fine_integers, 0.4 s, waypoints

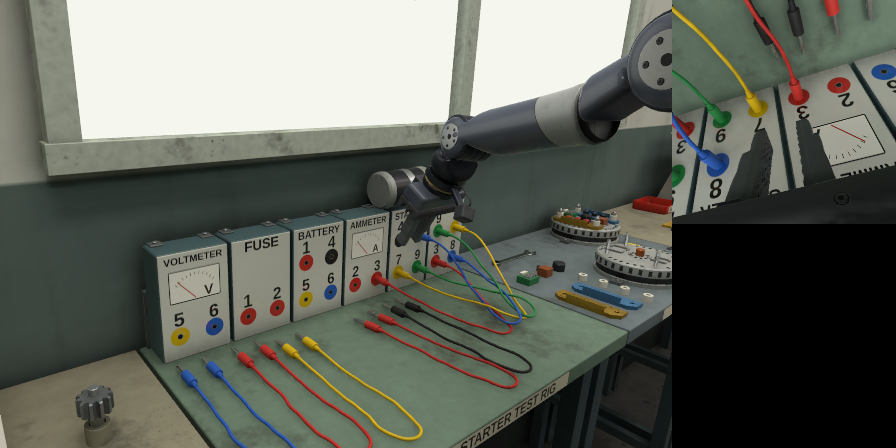R 655 19 142, 49 9 -87, -18 98 -1, 24. Base. Camera -78 557 423, 85 -44 -28, -45 -89 3
65479,1924,14233,-2412,26098,572,2417,0,0,0

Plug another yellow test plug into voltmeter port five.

60753,16390,13918,-2394,26460,603,2417,13,1,1
